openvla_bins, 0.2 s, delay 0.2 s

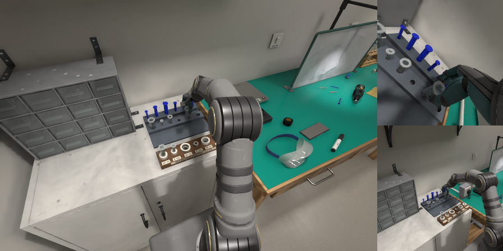R -2 -75 817, 0 69 72, -40 -66 64, 26, tips 13 20 105, 20 59 105, 5 58 106. Base. Head -24 46. Camera 603, 0 -69 -72

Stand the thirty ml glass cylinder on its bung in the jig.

129 124 124 128 128 128 29 128 131 127 127 130 128 128 126 128 128 128 128 128 128
